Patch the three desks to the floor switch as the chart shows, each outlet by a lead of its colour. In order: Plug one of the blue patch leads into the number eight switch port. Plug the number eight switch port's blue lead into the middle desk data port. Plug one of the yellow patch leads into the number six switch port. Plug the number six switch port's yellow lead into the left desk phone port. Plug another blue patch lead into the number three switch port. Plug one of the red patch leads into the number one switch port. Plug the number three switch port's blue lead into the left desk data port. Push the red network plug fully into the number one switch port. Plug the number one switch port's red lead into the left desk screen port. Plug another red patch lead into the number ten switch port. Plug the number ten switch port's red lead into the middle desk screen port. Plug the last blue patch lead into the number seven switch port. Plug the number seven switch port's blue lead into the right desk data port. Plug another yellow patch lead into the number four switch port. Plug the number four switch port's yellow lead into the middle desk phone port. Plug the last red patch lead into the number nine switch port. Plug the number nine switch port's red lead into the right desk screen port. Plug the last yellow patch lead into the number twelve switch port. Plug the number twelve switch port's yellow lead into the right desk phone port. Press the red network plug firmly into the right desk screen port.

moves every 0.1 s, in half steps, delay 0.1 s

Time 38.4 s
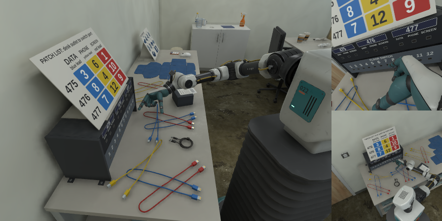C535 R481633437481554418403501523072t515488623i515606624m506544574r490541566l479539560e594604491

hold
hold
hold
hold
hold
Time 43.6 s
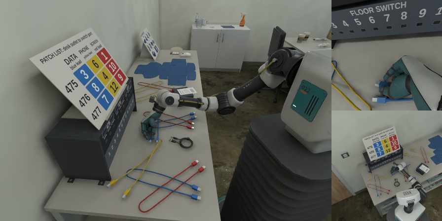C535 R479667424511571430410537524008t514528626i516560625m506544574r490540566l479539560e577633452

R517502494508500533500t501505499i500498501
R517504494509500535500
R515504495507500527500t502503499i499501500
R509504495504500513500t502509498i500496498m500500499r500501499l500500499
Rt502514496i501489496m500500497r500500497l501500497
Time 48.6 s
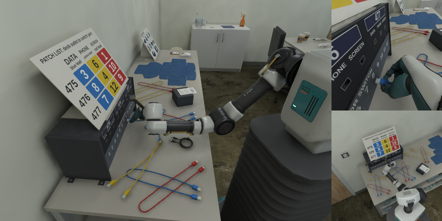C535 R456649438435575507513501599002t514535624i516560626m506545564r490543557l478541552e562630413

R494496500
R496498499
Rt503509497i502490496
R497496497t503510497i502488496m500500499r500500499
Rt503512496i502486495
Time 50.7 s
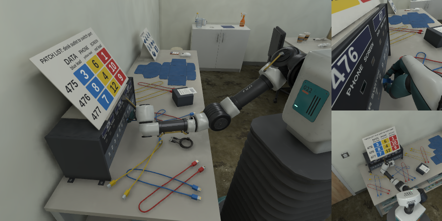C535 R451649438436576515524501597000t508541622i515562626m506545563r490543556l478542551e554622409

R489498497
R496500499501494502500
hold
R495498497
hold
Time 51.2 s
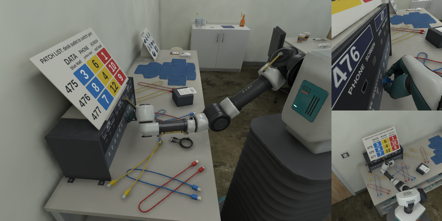C535 R451649438436575514522501598000t509541622i516562626m506545563r490543556l478542551e555623410

hold
R497498497t507519492i504475490
R501498497500498500500t502507498i501491498
R510498499500492500500t500499500i499501500
R521498502502484499500t498499500
R533502504501478497500t499498499i499502499
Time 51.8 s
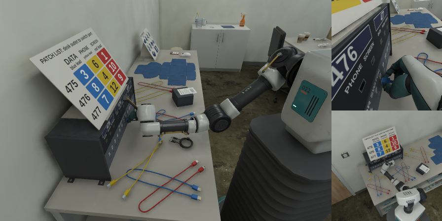C535 R451649438435576511519501598000t510539622i516564627m506545563r490543556l478542551e556624410

R535500504501480497500t499498499
R524496503502488499500i499502500
R510496499t502496501i499499500m500499504r500498504l500498503
R501498497500498500500t504495502i500498500r500499503l500499503
Rt506499503i501493500m500499511r500498509l501497508
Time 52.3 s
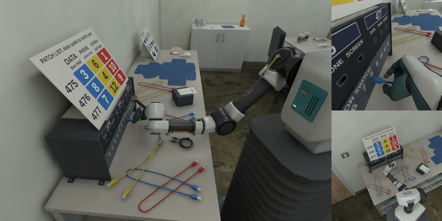C535 R457650438436576505508500600004t510535622i515566626m506544565r490542558l478541552e564632414

Ri501493500
Rt502503501i500493500r500499506l501499505
Rt501505500i501493500
Rt500506499i500498499
Rt500505500
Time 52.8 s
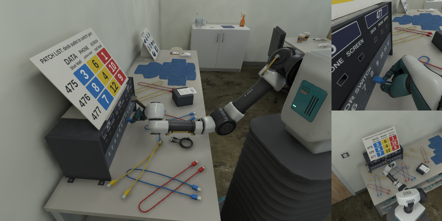C535 R457650438436577504507500600000t515537625i516557627m506543574r490540566l479539560e564632414

Rt500504499i501491498
Rt501513495i503481494m500500497r500500498l500500498
R502496499t502522490i505472489r500500497
Rt503526488i506470486m500500497r500500497l501500497
Rm500500497r500500497
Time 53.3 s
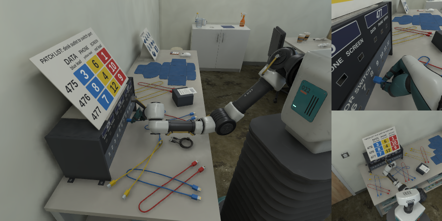C535 R457650438436577504507500600000t515539624i516554626m506544572r490540564l479539558e564632414

Rm500500497r500500497l501501497
Rm500500497r500500497
R504494499m500500497r500500497l500500498
R502494499m500500497r500501497l500500498
R499494498
R496494495500502500500m500500497r500501498l500501498
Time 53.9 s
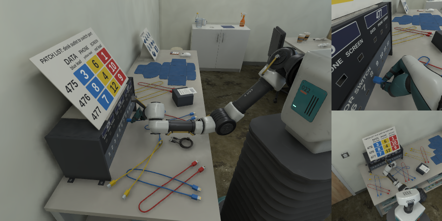C535 R457650438436577504507500600000t515539624i516554626m506544567r490540559l479540554e564632414

R492494494500504500500
R488496495501506502500m500501498r500501498
R486496494501506502500
R484496495501506502500m500501499r499501499l500501499
R481496493
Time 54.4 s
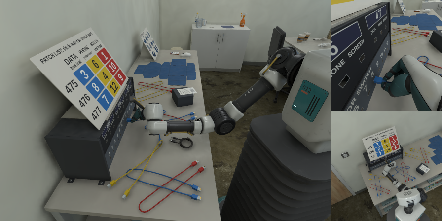C535 R456650438436577507511500599000t513540624i516555626m506544563r490542557l478541552e562630412

R482496495499502503500
R482494495
hold
R482494497
R481496500
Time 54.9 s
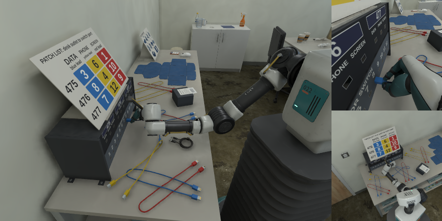C535 R456650438437577509514500599000t512540624i516555627m506545563r490542556l478542551e560628412

R481498500
R482498497
R482498495501498502500
R486498496501496502500
R493496498501492502500
R496496499499492503500
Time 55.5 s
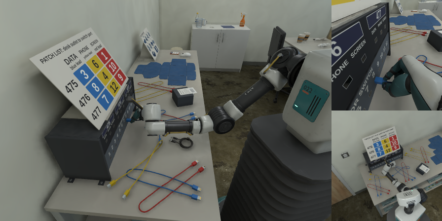C535 R456650438437577509514500599000t512540624i516555627m506545563r490542556l478542551e560629412

R495496497
hold
hold
R497496497t505522491i505474488m500500501
R499496498500500500500t503508496i502488494m500499505r500498502l501499503
R501496497t502493500i500505498m500501507r500498507l501498507
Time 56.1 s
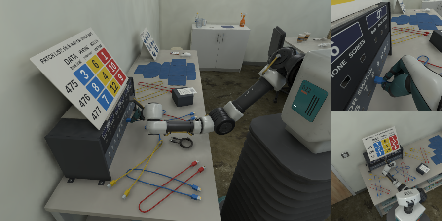C535 R456650438436577507511500599000t513540624i516555626m506545563r490542556l478542551e562630413

R503494497t502488500i499511499m500499509r500499509l500498505
R513488496t502487501i499513500r500500506
R528482495t501491501m500499504l500500502
R546472494t500497500i500503500r500500502
R561464493i500499500r500500501
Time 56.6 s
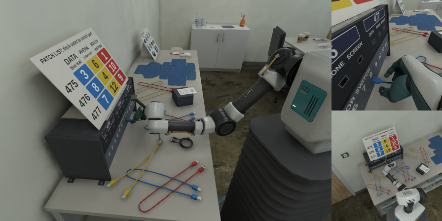C535 R459648438436577507511500599015t515526624i515568625m506544574r490540565l478539558e564632413

R568460495500490500500l501500501
R565464500498478501500
R550478505498468501500
R533488506498464501500l500500501
R523496505500464500500
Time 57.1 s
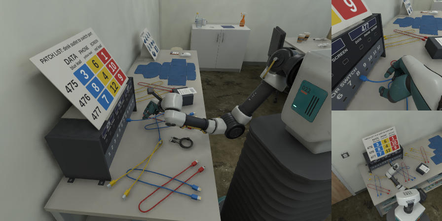C535 R474641437436577495494502600014t515526624i515567625m506544574r490540566l479539559e576640416

R516498505500462500500
R514500504500462500500
R514500504499462503500
R511500503499462503500
R511500501501462502500
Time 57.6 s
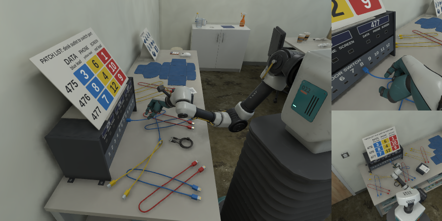C535 R477641438441576474462502592014t515526624i515567625m506544574r490540566l478539560e586643431

R511502501500462500500
R510502499500462500500
R510500499500462500500
R512500498502462499500
R512500498502462499500
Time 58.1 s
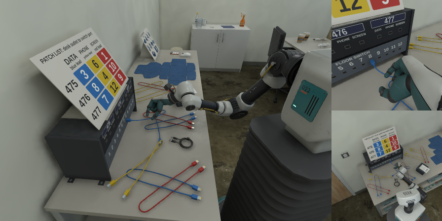C535 R480642437453576456433501574014t515526624i515567625m506544574r490540566l478539560e592640451

R513500496500462500500
R513500496500462500500
R516500497500462500500
R518502496500462500500
R520504498500462500500
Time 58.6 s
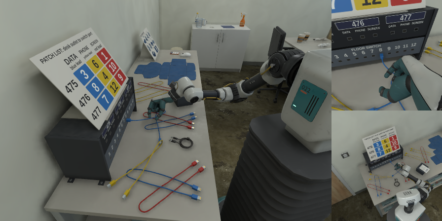C535 R484643436470577443412501547014t515526624i515567625m506544574r490540566l478539560e596629472

R522508497501462502500
R522514497501464502500
R520526498501472502500
R515534500500482500500
R508534498
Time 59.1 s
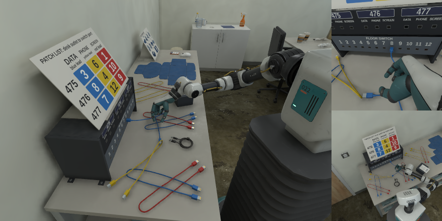C535 R490648436487577437402500520014t515526624i515567625m506544574r490540566l478539560e598616484

R501528497
R499516498500500500500
hold
hold
R503510476500490500500
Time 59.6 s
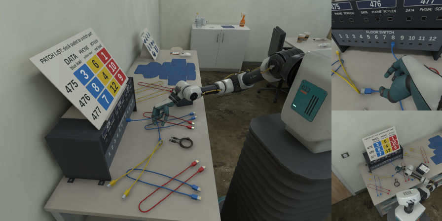C535 R490653436489576437402500518014t515526624i515567625m506544574r490540566l478539560e599619482

R504526455500480500500
R503534444501474502500
R502534449501474502500
R503538457500474500500
R504540465500476500500t500502500i500498500
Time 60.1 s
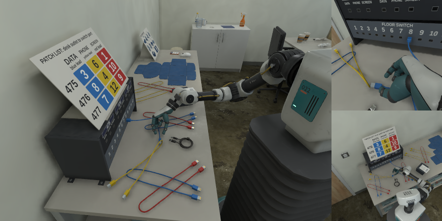C535 R492661426500576435400499500014t515526624i515567625m506544574r490540566l478539560e597628473

R503532478500484500500t500503500i500495499l501500499
R501520491i500496500l501500500
R501510497t500503500i500496500
Rt500503500i500497500
R502502499i500495500
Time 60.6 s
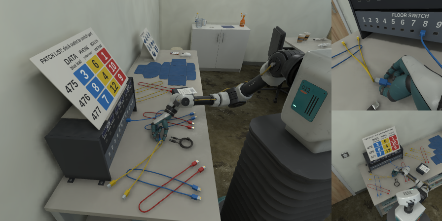C535 R492667422506576435400499490008t516530624i516562625m506544574r490540566l479539560e594632466

Rt499503500
Rt499503500i501496500
Rt499498500i501495500
Rt499502499i500497499
R502498499t499510497i501490496m500500498r500500498l500500499
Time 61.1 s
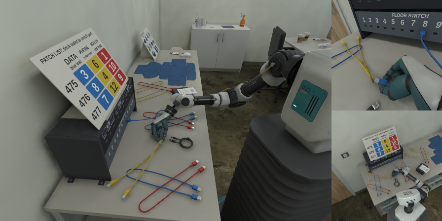C535 R492667422506576435400499490005t517531624i516558626m506544574r490540566l479539560e594632466

R502494499t501519494i503483493m500500497r500500497l500500497
R502480499t501524491i504479490m500500497
R501460497t501516495i502485494m500500497r500500497l501500497
R494444496500506500500t500509498i500491497m500500497r500500497
R479434494500518500500m500500497l501501498
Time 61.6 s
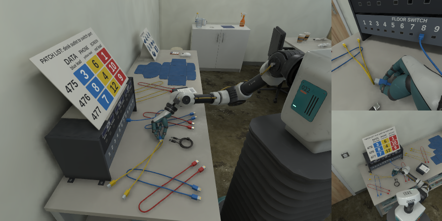C535 R492663422506576436400500491002t516533624i516556625m506544570r490540562l479539556e594631468

R468434491501530497500t501510497m500500497r500500497l500500498
R463444491501536496500m500500497l500500498
R465456490499538498500t502511497i502489496m500500497r500501497l500500498
R468462491499538498500m500500497l500501498
R470464493499538498500m500500497r500501498
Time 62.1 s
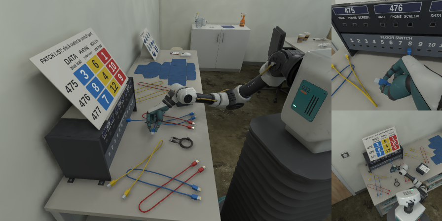C535 R483649421489576436402502518003t516533624i516557625m507544566r490541558l479540553e590633463

R473464494499536498500t501513496i502487495m500501498r500501498l500501499
R475466493502536499500t501511496i502490496m500501498l500501499
R477468495502538499500t501510497i502491497r500501499
R479470494499538498500t501512496i502489496r499502499
R481468493499538498500t501514495i502486494
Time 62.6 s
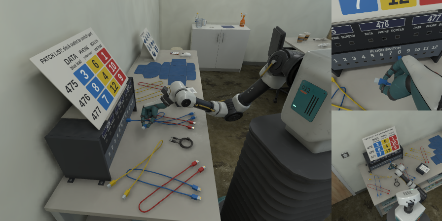C535 R475641420470576443413503550003t516533624i517557625m507545562r490542556l478542551e585639446

R483468493500538500500t501512496i501488495
R487470492500536500500t502514496i502486495
R491472492500536500500t502511497i502488496
R493472492502538499500t501509498i501490497
R494472489502538499500t501510497i502489496
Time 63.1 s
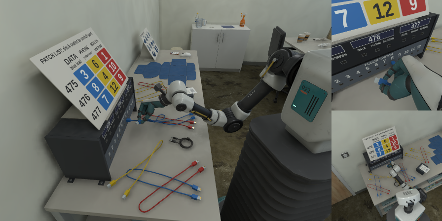C535 R471634419454576455434504575003t517533624i516557625m507545562r489543556l478542551e578641427

R496472487503538501500i502489496
R498474488503538501500t501509497i502490497
R500474487502536499500i501491497
R500474487500536500500
R498474486501536502500
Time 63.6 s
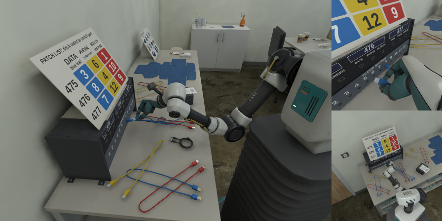C535 R469628417442577473462504593003t516533624i516558625m507545562r489543556l478542551e573637409

R497476484503538501500
R496476482504538499500
R494480481504536499500
R486484483503536501500
R477492486503532501500
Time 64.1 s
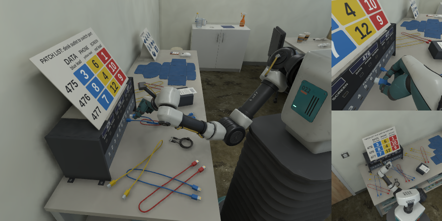C535 R467623414436577495495501600003t516533624i516558625m507545562r489543556l478542551e567630396

R463504491503520501500
R461512498503510501500
R469512502500502500500
R482506502
hold
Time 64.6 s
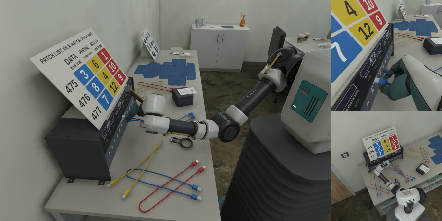C535 R458626413436577505508500600003t516533624i516558625m507545562r489543556l478542551e560623394

hold
hold
hold
R493496498501500496500
R485494500503502489500
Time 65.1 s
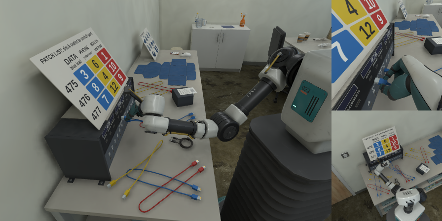C535 R458626414436577504507500600003t516533624i516558625m507545562r489543556l478542551e559623395

R484492501502504487500
R489494499502504487500
R493494498
R493494498
R494496500
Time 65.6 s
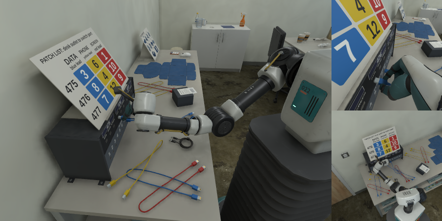C535 R454626414444582507510498600003t516533624i516558625m507545562r489543556l478542551e553616395

R496496499500500500500
R497496499
hold
Rt502511497i502487496
Rt502514496i502485494
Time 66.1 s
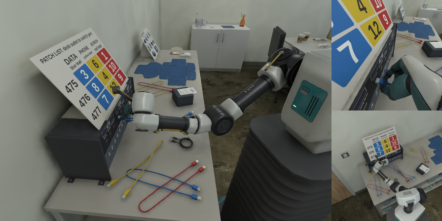C535 R453625414444582507510498600003t516534624i516558625m507545562r489543556l478542551e552615395

Rt502516495i503483493
Rt503518494i504481492
R499496498t504524491i505476489
R492496496500504500500t504527488i505472486
R486494494500506500500t504528488i504470485
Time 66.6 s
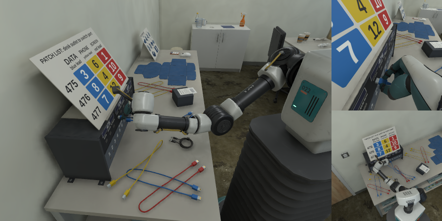C535 R453626414444582507510498599002t516534624i517557625m507545562r489543556l478542551e552615395

R484496495500508500500i506471485
R482496495501506502500
R480498496501504502500
R480500496
R482500495
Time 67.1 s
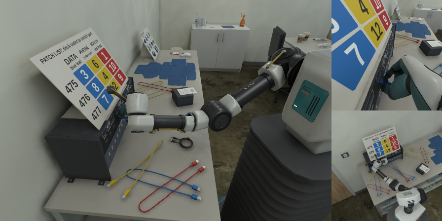C535 R450625414445583511516497599001t514536623i516558625m507545562r489543556l478542551e548609395

R482500495
R482500495
R486498496t506526488i506469484
R491498497
R496498499501496502500
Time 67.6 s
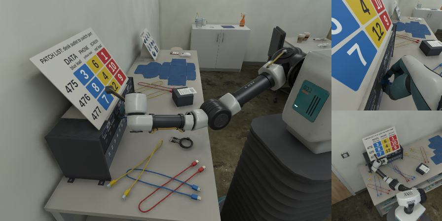C535 R449625414445583511516498599000t511537623i516559626m507545562r489543556l478542551e547608395

R497498499
hold
R495498497500498500500
hold
Rt506525489i506470485
R497498497t503512496i503485495
R499496498t500499500i500501500
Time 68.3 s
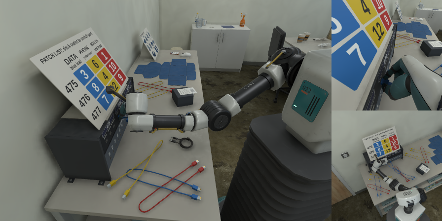C535 R449625414445583510514498599000t512537623i516559626m507545562r489543556l478542551e548609395

R501496497500500500500t500498500i500502500
R503494497t500496500i499504500
R511492496t501492500i499507499m500499503r500498502l500499502
R520486496t502493501i499507499m500500504r500499504l501498503
R532476494t502495501i499504499m500499508r500498507l501498505
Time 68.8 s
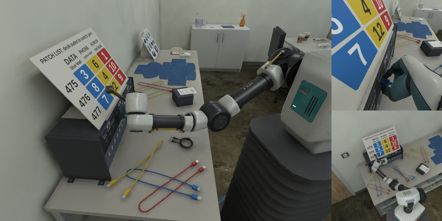C535 R450625414445583510514498599008t512532623i515564626m507545563r490543556l478541551e548610394

R541464491t502498501i500501500m500499504l501499503
R554462491501498502500i500499500m500500502r500500504
R563466492501494502500m500500502r500500502l500500502
R560478498499490503500r500500502
R547492502499486503500i500499500r500500502
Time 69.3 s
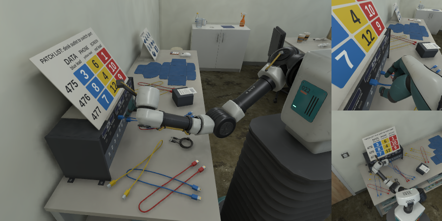C535 R461617412444582509512498599014t514527624i515568625m507544569r490541564l478539556e555617392

R531504505499486503500m499500502l501500502
R520506504501488502500m499500502r500499501
R511502501m500500502
R506498498500498500500m500500502
Rm500500502
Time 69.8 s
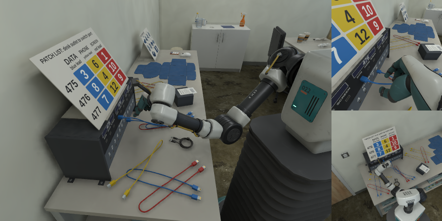C535 R468618413442581502502499600014t514527624i515567625m506543572r490540566l479539559e562624392

R502496499
hold
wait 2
R504498499
hold
hold
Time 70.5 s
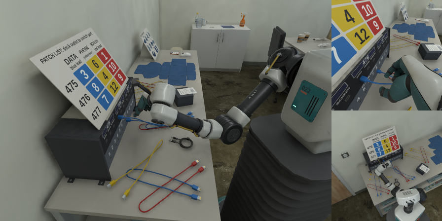C535 R468618413442581502502499600014t514527624i515567625m506543574r490540566l479539559e562624392

hold
B500500502
B500500511
B500501527
B500502544
B501502557
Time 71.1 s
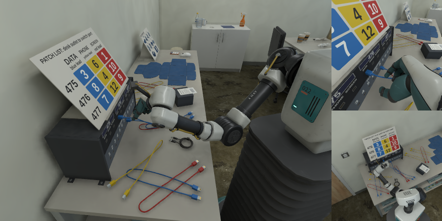C535 R466618404442581499497499600014t514527624i515567625m506543574r490540566l479539559e561624390

B501502563
B500502563
B500502557
B500502545
B500502529
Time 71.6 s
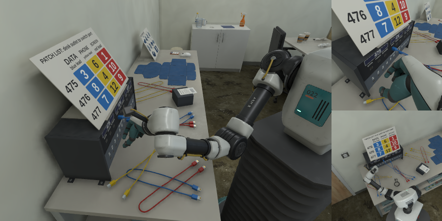C535 R464618366443581486475499597014t514527624i515567625m506543574r490540566l479539559e560624373

B500501512
hold
hold
hold
hold
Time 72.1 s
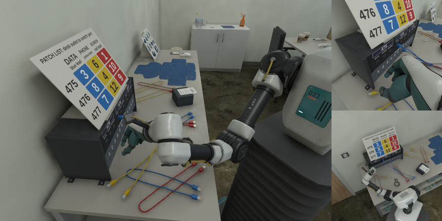C535 R465618361444581484472499596014t514527624i515567625m506543574r490540566l479539559e561624369

hold
R498516504500494502500
R492538512498486502500
R486564520498478504500
R482576522496474506500
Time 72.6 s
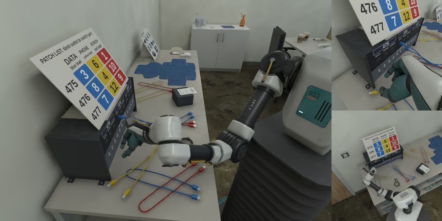C535 R463623362444581480466499594014t514527624i515567625m506543574r490540566l479539559e562627372

R484586524496472506500
R486588524496472506500
R488588522496472506500
R490586520498476504500
R496574514498484502500
